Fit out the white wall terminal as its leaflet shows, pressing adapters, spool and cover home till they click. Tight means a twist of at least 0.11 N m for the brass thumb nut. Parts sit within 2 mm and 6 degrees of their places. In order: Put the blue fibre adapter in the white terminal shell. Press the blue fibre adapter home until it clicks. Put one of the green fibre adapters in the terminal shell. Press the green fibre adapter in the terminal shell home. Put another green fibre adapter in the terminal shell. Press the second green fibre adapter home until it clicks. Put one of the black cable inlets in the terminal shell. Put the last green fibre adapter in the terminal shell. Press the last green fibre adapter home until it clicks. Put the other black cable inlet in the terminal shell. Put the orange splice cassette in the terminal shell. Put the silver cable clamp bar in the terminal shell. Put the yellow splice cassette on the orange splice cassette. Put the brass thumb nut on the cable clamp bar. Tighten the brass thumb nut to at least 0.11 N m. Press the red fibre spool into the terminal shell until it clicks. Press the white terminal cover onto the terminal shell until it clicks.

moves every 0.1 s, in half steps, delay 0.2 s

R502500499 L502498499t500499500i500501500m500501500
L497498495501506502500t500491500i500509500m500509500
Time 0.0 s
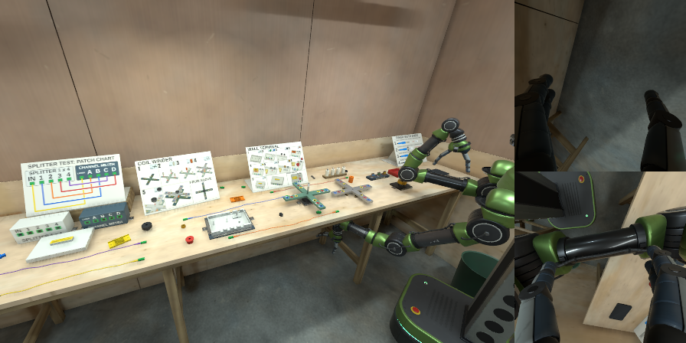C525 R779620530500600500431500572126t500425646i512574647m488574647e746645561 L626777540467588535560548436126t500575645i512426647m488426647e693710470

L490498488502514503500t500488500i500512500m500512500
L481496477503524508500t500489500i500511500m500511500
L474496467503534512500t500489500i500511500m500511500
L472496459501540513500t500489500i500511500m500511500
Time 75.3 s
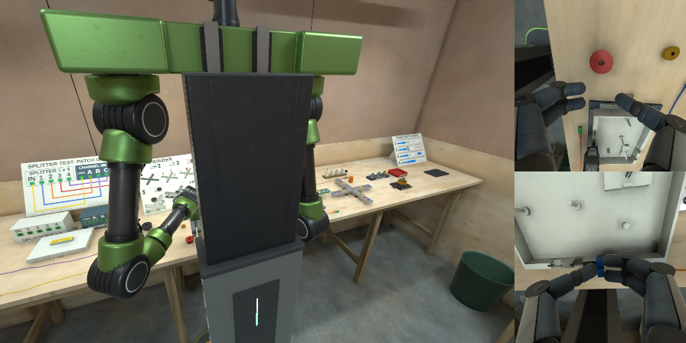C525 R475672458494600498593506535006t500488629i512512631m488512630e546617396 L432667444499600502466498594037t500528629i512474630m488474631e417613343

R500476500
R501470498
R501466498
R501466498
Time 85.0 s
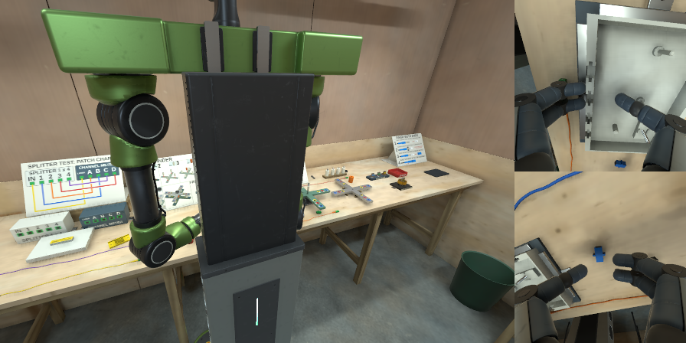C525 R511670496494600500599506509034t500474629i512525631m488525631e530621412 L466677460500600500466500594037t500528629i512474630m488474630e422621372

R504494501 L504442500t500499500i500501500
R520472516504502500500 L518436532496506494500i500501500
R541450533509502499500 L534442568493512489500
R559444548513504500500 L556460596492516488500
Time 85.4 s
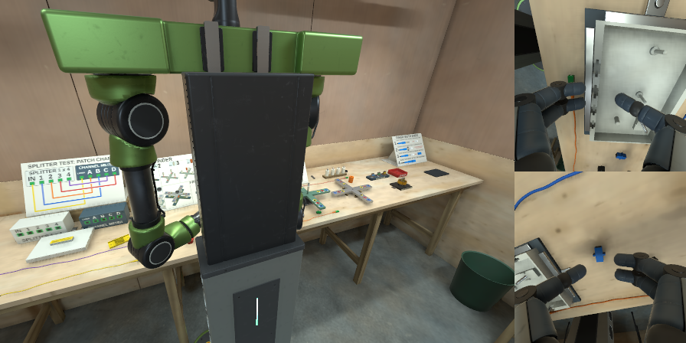C525 R512670496494600500599506509035t500473629i512526631m488526631e530621412 L467672459500600500466500594037t500528629i512474630m488474631e422621372

R568452553513504501500 L574478605493516491500
R571464557515504501500 L592488601495516496500
R571472557516504504500 L605492591500514500500
R569482554518504504500 L614494577505514504500
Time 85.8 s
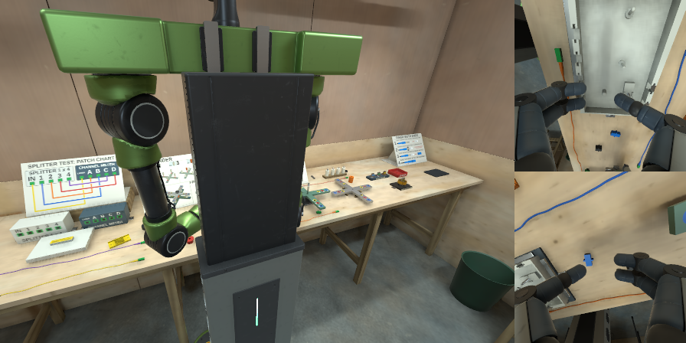C525 R521662504494600507600506507035t500473629i512526631m488526631e530621418 L476664474506600495474506596036t500527629i512474630m488474631e434620390

R569490554519504505500 L619496569509514505500
R568500551521504508500 L617510564511514506500
R564506550521504508500 L611526557512512507500
R552510539517502506500 L588538544511510506500
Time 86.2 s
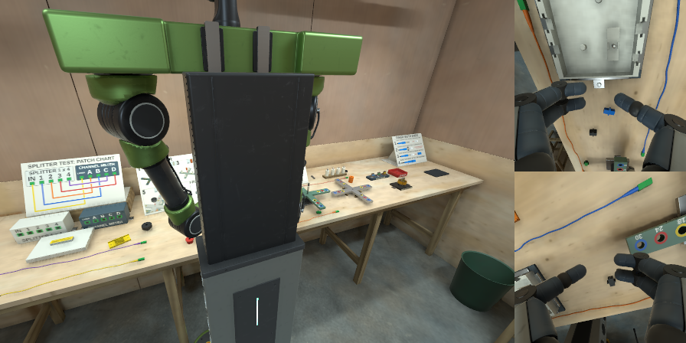C525 R531659513491598515600508506035t500473629i512526631m488526631e531621423 L492664486503600496481505598036t500527629i512474630m488474631e443617401

R536508529513502505500 L564540528507508503500i500499500
R520504514 L535528515
L513514505504502500500
L503504499
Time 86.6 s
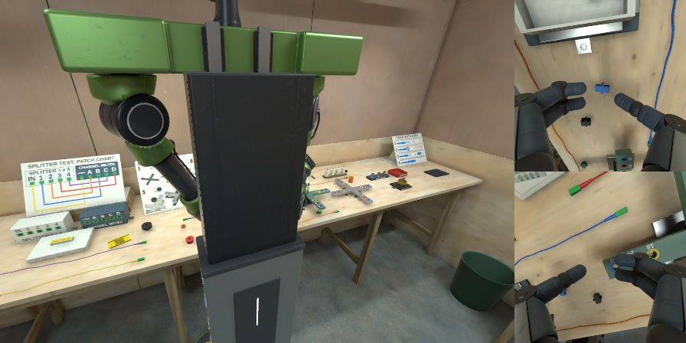C525 R540661521487596525599512505035t500473629i512526631m488526631e534621428 L509669495499600501487499599036t500527629i512474630m488474631e454611411

hold
R499498497
hold
hold
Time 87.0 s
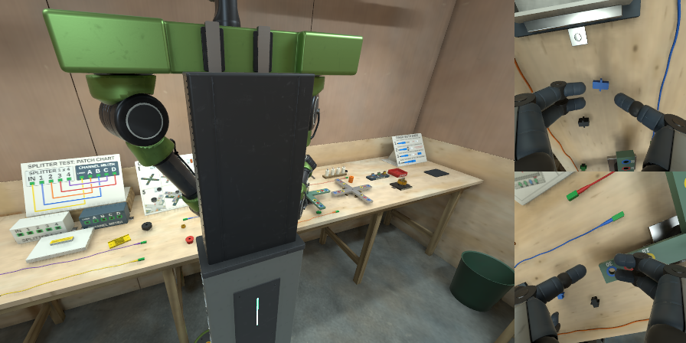C525 R541661521487596526599512505035t500473629i512526631m488526631e534620428 L510671496499600502488498599036t500527629i512474630m488474631e456610412

hold
R497496497
hold
hold
hold
